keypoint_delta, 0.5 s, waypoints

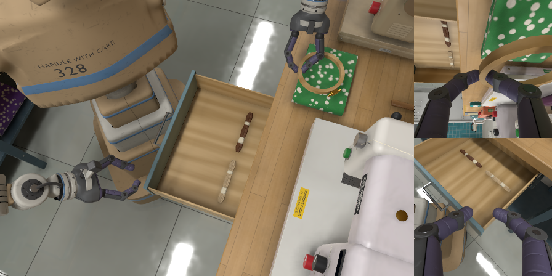R -233 799 177, 68 68 28, 40 -3 -92, 26, tips 0 -21 146, 0 21 147. L 198 795 460, -8 82 -57, 99 -1 -15, 2, tips 0 9 145, 0 -9 146. Camera 1028, -6 95 32, 100 6 0

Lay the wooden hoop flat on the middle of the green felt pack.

R500500500499500504502500496t500500500i500500500 L525533514510498497519498492t500479488i500532480
